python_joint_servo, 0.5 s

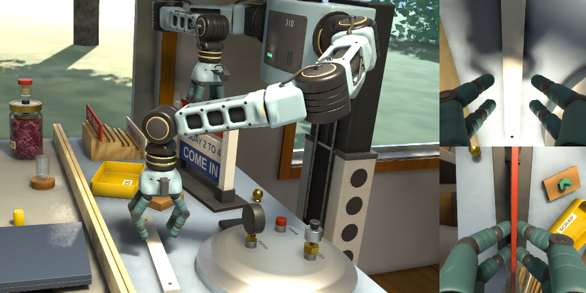R joints 87 35 -90 134 86 -90 90, 297 -61 211, 1 1 -100, 99 17 2, 0, tips 19 -6 130, 19 8 131, -19 8 131, -19 -7 130. L joints 70 47 -90 81 -101 73 -150, 518 271 58, 0 0 -100, -99 10 0, 43, tips 18 30 131, 19 -30 131, -19 -30 131, -19 30 131. Torso joints 735. Base. Camera 826 1220 556, -39 -87 -30, -92 39 8
right.servo_j([1.524, 0.605, -1.571, 2.338, 1.506, -1.570, 1.562])
right.gripper.move(0.000)
right.move_thumb(0.019, -0.006, 0.130)
right.move_index(0.019, 0.008, 0.131)
right.move_middle(-0.019, 0.008, 0.131)
right.move_ring(-0.019, -0.007, 0.130)
left.servo_j([1.225, 0.826, -1.577, 1.422, -1.768, 1.276, -2.621])
left.gripper.move(0.043)
left.move_thumb(0.018, 0.030, 0.131)
left.move_index(0.019, -0.030, 0.131)
left.move_middle(-0.019, -0.030, 0.131)
left.move_ring(-0.019, 0.030, 0.131)
torso.move(0.735)
base.move(0.000, 0.000, 0.000)

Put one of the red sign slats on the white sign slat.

right.servo_j([1.519, 0.605, -1.617, 2.335, 1.467, -1.536, 1.562])
right.move_thumb(0.019, 0.022, 0.110)
right.move_index(0.019, -0.031, 0.098)
right.move_middle(-0.019, -0.033, 0.095)
right.move_ring(-0.019, 0.030, 0.101)
left.servo_j([1.243, 0.826, -1.602, 1.422, -1.755, 1.266, -2.618])
left.move_ring(-0.019, 0.031, 0.131)
